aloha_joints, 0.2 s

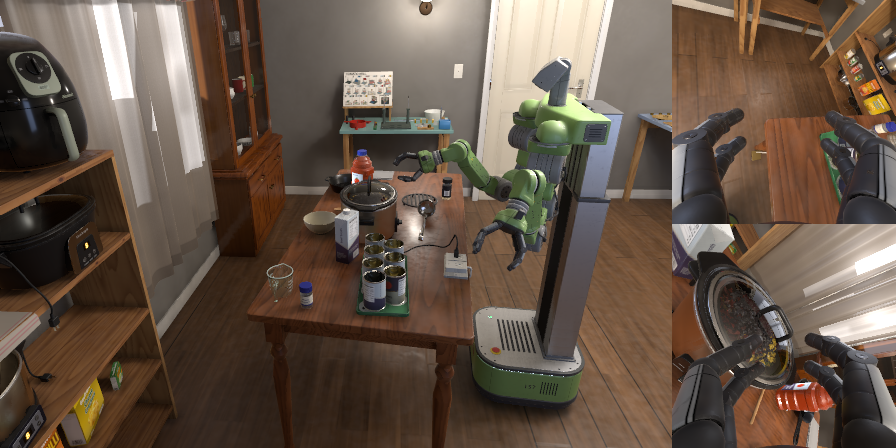R joints -34 -17 77 78 123 89 -158, 604 1 284, 94 2 -35, 33 -43 84, 46, tips 19 -31 146, 18 31 147, -18 31 147, -18 -31 146. L joints 69 -13 71 95 136 138 -118, 281 626 239, 38 60 -70, 92 -17 35, 91, tips 18 54 146, 18 -53 147, -18 -54 147, -18 54 146. Torso joints 557. Base. Camera 481 1855 905, 19 -89 -42, -98 -20 -3
[1.205, -0.228, 1.245, 1.652, 2.368, 2.409, -2.066, 0.72, 0.018, 0.054, 0.146, 0.018, -0.053, 0.147, -0.018, -0.054, 0.147, -0.018, 0.054, 0.146, -0.587, -0.297, 1.350, 1.357, 2.142, 1.548, -2.764, 0.37, 0.019, -0.031, 0.146, 0.018, 0.031, 0.147, -0.018, 0.031, 0.147, -0.018, -0.031, 0.146, 0.557, 0.000, 0.000, 0.000]

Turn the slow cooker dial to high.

[1.204, -0.228, 1.243, 1.653, 2.368, 2.407, -2.065, 0.72, 0.018, 0.054, 0.146, 0.018, -0.053, 0.147, -0.018, -0.054, 0.147, -0.018, 0.054, 0.146, -0.612, -0.532, 1.261, 1.538, 2.161, 1.321, -2.820, 0.37, 0.019, -0.031, 0.146, 0.018, 0.031, 0.147, -0.018, 0.031, 0.147, -0.018, -0.031, 0.146, 0.557, 0.000, 0.000, 0.000]
